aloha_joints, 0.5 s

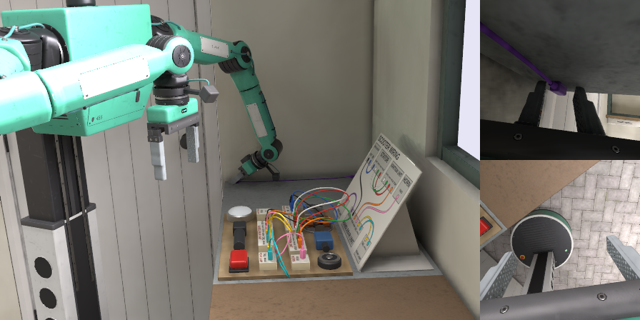R joints 76 57 -73 126 -93 99 -113, 456 -243 376, 0 0 -100, 1 -100 0, 110. L joints 46 75 -125 67 102 -64 -13, 82 729 3, -76 3 -65, -5 -100 0, 34. Torso joints 881. Base. Camera 1026 -1109 671, -43 86 -27, 90 43 -5
[0.805, 1.310, -2.175, 1.162, 1.776, -1.111, -0.225, 0.31, 1.335, 0.997, -1.275, 2.207, -1.615, 1.725, -1.964, 1.00, 0.881, 0.000, 0.000, 0.000]

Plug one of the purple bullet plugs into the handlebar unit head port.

[0.799, 1.302, -2.174, 1.152, 1.783, -1.110, -0.230, 0.00, 1.336, 0.995, -1.275, 2.206, -1.614, 1.726, -1.962, 1.00, 0.880, 0.000, 0.000, 0.000]
